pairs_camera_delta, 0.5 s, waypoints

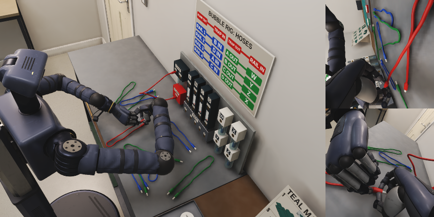R -99 68 1489, -14 75 65, -42 -64 64, 1, tips 18 35 106, 19 56 108, 7 45 62, -11 43 56, -22 42 51. L -131 58 1458, 74 11 66, -47 -63 62, 11, tips 16 -28 124, 15 -65 126, 7 -44 74, -10 -40 66, -21 -39 60. Base. Camera 1157, 0 -71 -71

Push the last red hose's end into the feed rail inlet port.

R: position x=+0 y=+0 z=+0 grip=-1 thumb thumb_x=+0 thumb_y=+6 thumb_z=-3 index index_x=+1 index_y=-7 index_z=-3 middle middle_x=+0 middle_y=+0 middle_z=+1 ring ring_x=+0 ring_y=+0 ring_z=+1 little little_x=+0 little_y=+0 little_z=+0 | L: position x=+14 y=+11 z=+14 rotation rx=+0.0 ry=+0.2 rz=+0.1 grip=+1 thumb thumb_x=+0 thumb_y=+0 thumb_z=+0 index index_x=-1 index_y=+0 index_z=+0 middle middle_x=+0 middle_y=+0 middle_z=+0 ring ring_x=+0 ring_y=+0 ring_z=+0 little little_x=+0 little_y=+0 little_z=+0 | base forward=+0 left=+0 turn_left=-0.1
